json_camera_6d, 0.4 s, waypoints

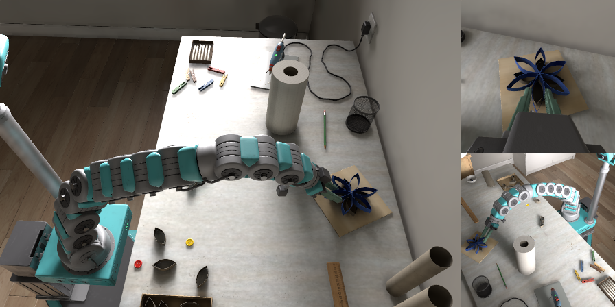R 298 114 948, 69 38 62, 9 80 -59, 25. Camera 895, 0 -59 -81
{"arm": {"position": [0.298, 0.114, 0.948], "rotation": [0.718, -0.461, -0.521, 0.087, 0.803, -0.590], "gripper": 0.025}}

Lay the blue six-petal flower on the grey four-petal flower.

{"arm": {"position": [0.298, 0.114, 0.948], "rotation": [0.718, -0.461, -0.522, 0.088, 0.803, -0.589], "gripper": 0.037}}
